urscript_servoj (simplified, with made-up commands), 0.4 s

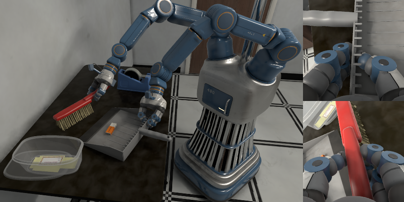R joints 19 59 17 67 14 8 63, 758 -212 855, 76 28 -59, -1 -90 -44, 9, tips 0 -17 114, 16 18 116, -15 12 116. L joints -37 73 -21 77 105 -41 28, 646 13 798, 64 42 -65, 51 -86 -5, 0, tips 0 11 114, 15 -8 119, -15 -8 118. Torso joints 91. Camera 1044 544 1359, -50 -65 -57, -79 61 0
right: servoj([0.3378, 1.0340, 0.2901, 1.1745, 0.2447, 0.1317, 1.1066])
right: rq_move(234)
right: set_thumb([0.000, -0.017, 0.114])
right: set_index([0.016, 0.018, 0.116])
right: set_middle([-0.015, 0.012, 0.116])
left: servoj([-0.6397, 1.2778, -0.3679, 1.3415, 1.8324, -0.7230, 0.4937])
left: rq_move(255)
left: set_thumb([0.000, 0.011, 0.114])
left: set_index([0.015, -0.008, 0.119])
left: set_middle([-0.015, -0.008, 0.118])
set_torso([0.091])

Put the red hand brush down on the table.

right: servoj([0.2872, 1.0840, 0.2084, 1.1434, 0.2943, 0.0342, 1.1696])
right: rq_move(255)
right: set_thumb([0.001, -0.001, 0.103])
right: set_index([0.013, -0.007, 0.095])
right: set_middle([-0.015, 0.011, 0.115])
left: servoj([-0.6374, 1.2752, -0.3657, 1.3428, 1.8343, -0.7206, 0.4897])
left: set_thumb([0.000, -0.006, 0.101])
left: set_index([0.015, 0.008, 0.108])
left: set_middle([-0.016, 0.011, 0.104])
